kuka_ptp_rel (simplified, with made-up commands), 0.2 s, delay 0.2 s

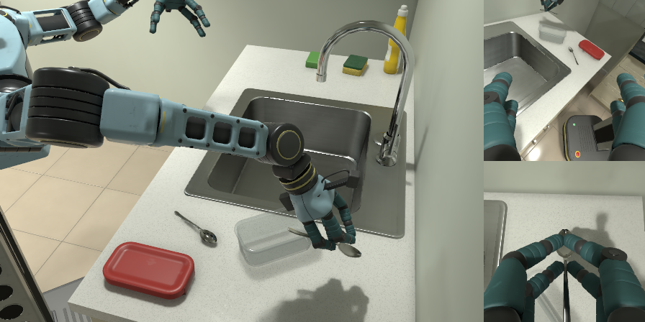R joints -20 124 -8 88 -84 40 -35, 517 -606 1034, 41 -38 -83, -68 -73 0, 0, tips 19 -7 130, 19 6 130, -19 10 131, -19 -8 131. L joints 70 32 -39 82 -61 90 -125, 496 54 1196, -19 -87 -46, -97 8 24, 112, tips 19 66 131, 19 -66 131, -19 -66 131, -19 66 131. Torso joints 713. Camera 118 -992 1626, 37 69 -62, 88 -47 -1

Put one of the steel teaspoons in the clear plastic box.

R: PTP_REL {A1 1.81, A2 -1.53, A3 1.62, A4 1.36, A5 3.16, A6 3.84, A7 -8.56}
